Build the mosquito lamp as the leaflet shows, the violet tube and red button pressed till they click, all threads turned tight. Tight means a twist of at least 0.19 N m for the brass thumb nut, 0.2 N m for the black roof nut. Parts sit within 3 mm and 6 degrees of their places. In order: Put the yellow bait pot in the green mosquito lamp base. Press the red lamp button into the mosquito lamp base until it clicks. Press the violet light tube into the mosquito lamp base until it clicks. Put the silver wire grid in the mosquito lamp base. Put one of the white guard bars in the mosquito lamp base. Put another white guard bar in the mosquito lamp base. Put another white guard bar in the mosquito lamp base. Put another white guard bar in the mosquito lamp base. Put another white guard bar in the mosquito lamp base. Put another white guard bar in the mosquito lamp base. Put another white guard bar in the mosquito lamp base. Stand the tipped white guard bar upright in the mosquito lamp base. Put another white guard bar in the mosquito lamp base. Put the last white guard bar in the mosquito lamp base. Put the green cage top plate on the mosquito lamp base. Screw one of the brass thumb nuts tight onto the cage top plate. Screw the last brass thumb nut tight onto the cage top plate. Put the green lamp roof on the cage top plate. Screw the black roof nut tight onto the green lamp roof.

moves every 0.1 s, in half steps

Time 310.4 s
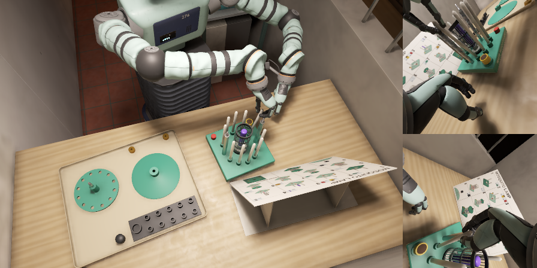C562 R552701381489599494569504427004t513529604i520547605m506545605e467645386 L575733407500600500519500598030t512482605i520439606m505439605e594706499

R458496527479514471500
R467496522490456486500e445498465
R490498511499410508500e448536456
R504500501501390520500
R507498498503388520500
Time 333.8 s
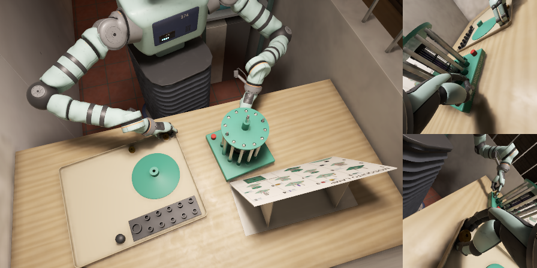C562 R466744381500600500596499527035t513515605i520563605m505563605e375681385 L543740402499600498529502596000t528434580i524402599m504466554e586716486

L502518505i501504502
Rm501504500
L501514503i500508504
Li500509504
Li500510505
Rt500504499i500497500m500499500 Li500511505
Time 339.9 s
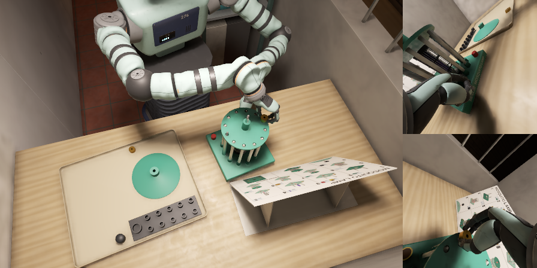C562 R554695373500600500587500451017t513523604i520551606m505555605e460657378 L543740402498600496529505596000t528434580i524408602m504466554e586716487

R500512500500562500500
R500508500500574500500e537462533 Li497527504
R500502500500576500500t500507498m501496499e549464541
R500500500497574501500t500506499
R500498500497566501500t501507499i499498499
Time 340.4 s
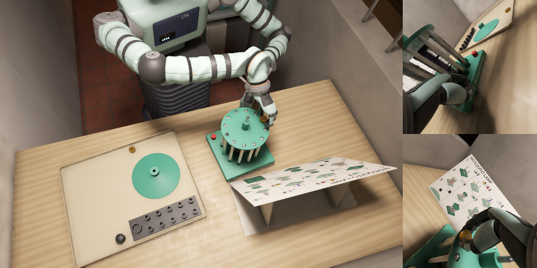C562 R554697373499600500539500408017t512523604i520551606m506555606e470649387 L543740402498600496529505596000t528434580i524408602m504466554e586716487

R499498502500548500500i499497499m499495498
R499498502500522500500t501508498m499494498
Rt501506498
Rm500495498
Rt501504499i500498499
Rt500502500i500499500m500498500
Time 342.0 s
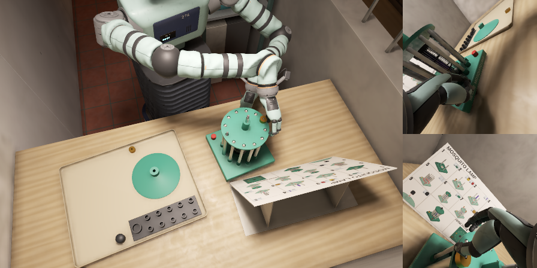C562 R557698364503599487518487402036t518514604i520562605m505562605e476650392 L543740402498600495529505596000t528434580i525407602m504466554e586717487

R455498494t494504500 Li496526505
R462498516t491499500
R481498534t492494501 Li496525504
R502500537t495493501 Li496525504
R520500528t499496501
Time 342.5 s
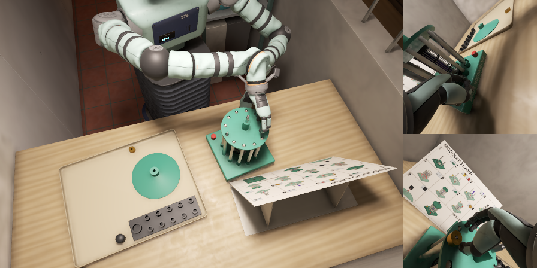C562 R550697368503599487518486403032t510518604i520562605m505562605e471647388 L543740402498600495529505596000t528434580i524409603m504466554e586717488

R528500517t502497501
R532498501t504499500 Li497525503
R529498485
R522500470t504504500 Li497524503
R505500463t503507500 Li497525503
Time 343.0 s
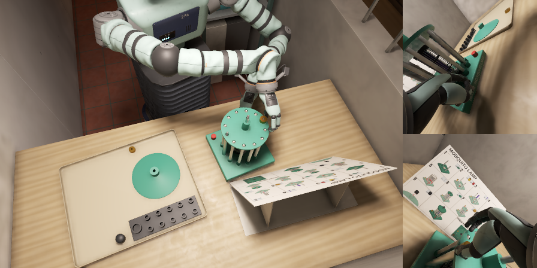C562 R558697367502599487518487402039t513510605i520562605m505562605e478650393 L543740402498600496529505596000t528434580i524408602m504466554e586717487

R481498463t501508500
R465498479
R456498497t496504499
R462498516t494499500 Li496526504
R481500534t493495500 Li496525504
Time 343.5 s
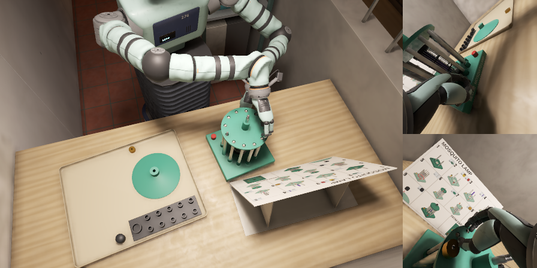C562 R551697364503599487518487403026t516524604i520562605m505562605e471648387 L543740402498600495529505596000t528434580i524409602m504466554e586717488

R502500537t495492501e509488512
R518500532t497491501
R529498519t501493501
R535498502t503496500
R531500486 Li497526504
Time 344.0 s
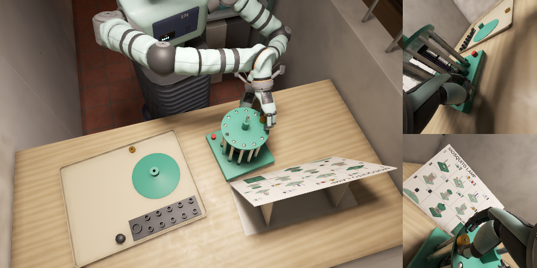C562 R555697370502599487518487403038t509511604i520562605m505562605e476648392 L543740402498600496529505596000t528434580i524408602m504466554e586716487

R520500469t504502500
R502498465t503504500 L502520505i497526505
R481498465t501506500
R466498477t498506500
R455498494t494506500
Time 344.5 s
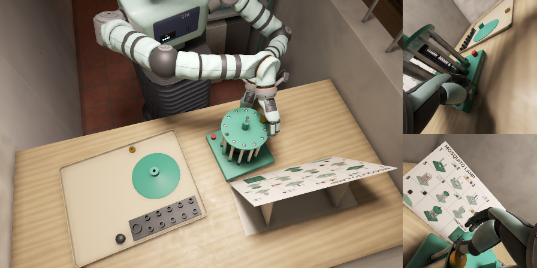C562 R555697363503599487518487402032t520517604i520562605m505562605e475650390 L543740402498600495529505596000t528434580i525407602m504466554e586716488

R458500517t491501500
R472500537t491496500
R485500535t494493500
R494500517t499496500
R498500506t502498500 Li497525504
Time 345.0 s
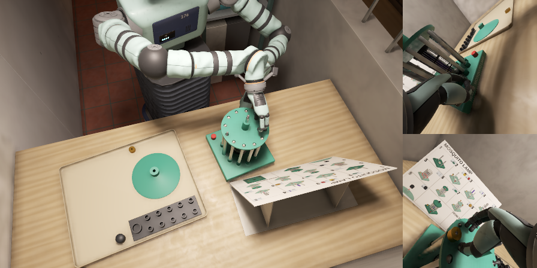C562 R549697369503599487518486403032t510517604i520562605m505562605e470646387 L543740402498600495529505596000t528434580i524408602m504466554e586716488

Li497525504
hold
hold
R517496506 Li497524504
R534496512
R538498507 Li498524503
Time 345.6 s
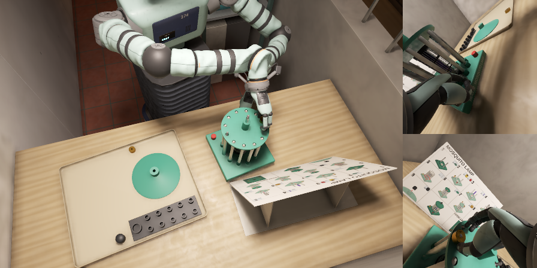C562 R552697370502599487518487403034t511515604i520562605m505562605e473647390 L543740402498600495529505596000t528434580i524408602m504466554e586716488

R534498493498500499500
R525500477t502503500
R515500465t503506500
R492498463
R472498471t500505500
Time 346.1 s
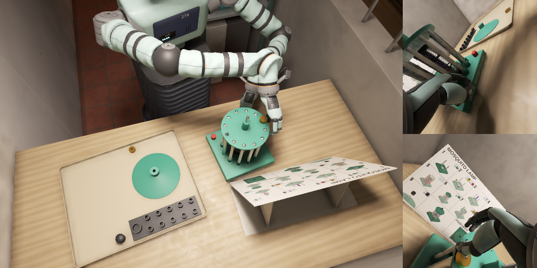C562 R558697365502599487518486403033t516516604i520562605m505562605e477651392 L543740402498600495529505596000t528434580i525408602m504466554e586716488

R460498488t497503500
R457498508 Li496525504
R471500526t494497501
R492500535t495495501
R512498532t498495501 Li497525504
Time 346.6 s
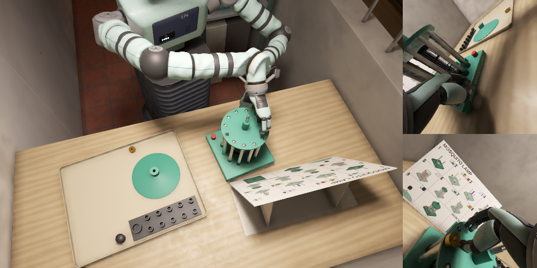C562 R550697367503599486518486403029t511521604i520562605m505562605e471647388 L543740402498600495529505596000t528434580i524408602m504466554e586716488

R525500524t500495500
R531500509t502497500
R534498495t505499500
R527498478t506502500
R515500465t506505500
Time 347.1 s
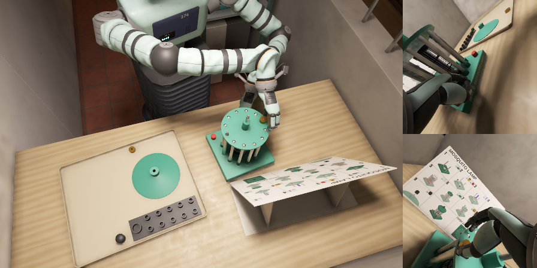C562 R558697369502599487518486403038t512511605i520562605m505562605e477650393 L543740402498600496529505596000t528434580i524408602m504466554e586716488

R492500463t503506499 Li497526505
R473498469t501505499
R460498488t498504499 Li497525505
R455498507t494502500e466478475
R467500526t493497501e478474490
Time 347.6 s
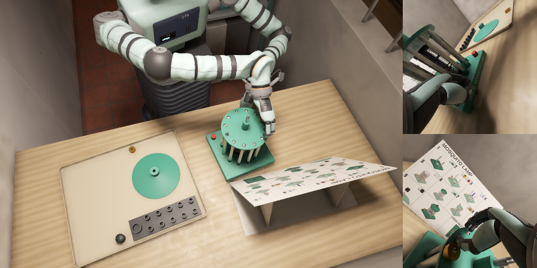C562 R552697364503599486518486403026t517523603i520562605m505562605e471648388 L543740402498600495529505596000t528434580i525408602m504466554e586717488

R480500537t493494501e494482500
R490498526t496494501e498496499 Li497524504
R497498509t499496501e501504498
Rt501498500e500502500
Rt502500500
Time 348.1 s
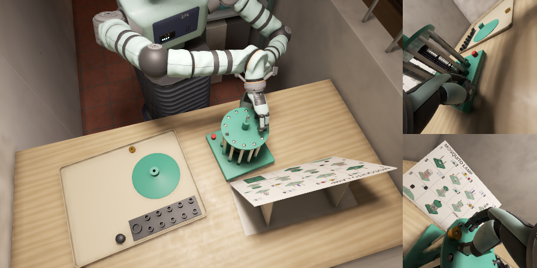C562 R549697369503599486518486403033t511516605i520562605m505562605e470645388 L543740402498600495529505596000t528434580i524408602m504466554e586716488

hold
hold
R532502501516500504500 Li497524504
R557504506528500506500
R541504528520500503500
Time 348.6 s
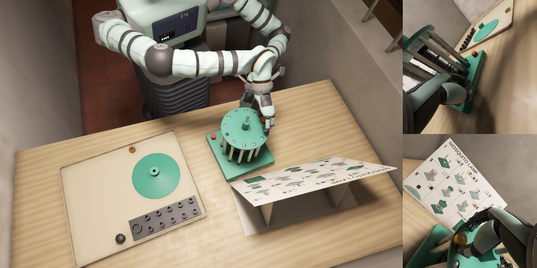C562 R555697370500600497518497402037t508513604i520562605m505562605e476649392 L543740402498600495529505596000t528434580i523408602m504466554e586716488

R508502541t506504500
R469500527500500500500t502502500 Li497523504
R446498497
R464498470m500495499
R497498456
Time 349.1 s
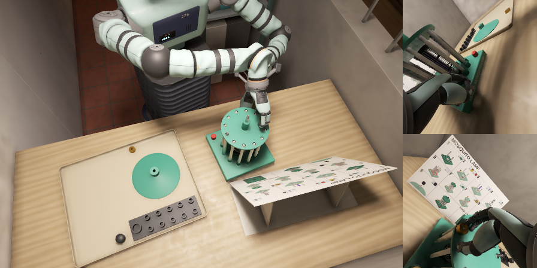C562 R550698373500600500518500402034t513517605i521563606m505563605e471647388 L543740402498600495529505596000t528434580i524408602m504466554e586716488

R531498473m500499500
R548500503
R534500529
R504500542t505505500
R468498524t502502500 Li498522503
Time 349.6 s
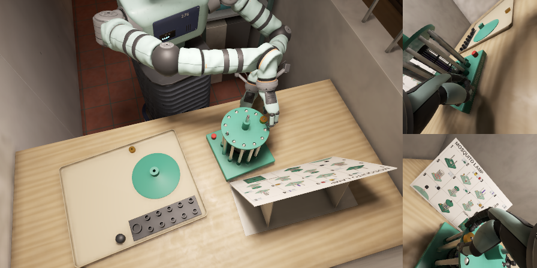C562 R556698375499600500518500402033t513516605i520562605m506562605e477649393 L543740402498600495529505596000t528434580i524408602m504466554e586716488

R446496497t500501500
R463498472
R499498457 Li497522504
R533498474 Li498522503
R549500501
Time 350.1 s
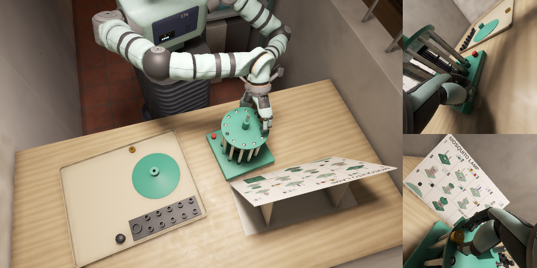C562 R552698369500600500518500402035t509515605i520562605m505562605e473649389 L543740402498600495529505596000t528434580i523410602m504466554e586716488

R532500529t504502500
R504500542t506506500 Li498522504
R467500526 Li498522504
R446498497t500501500
R464498470 Li497521504
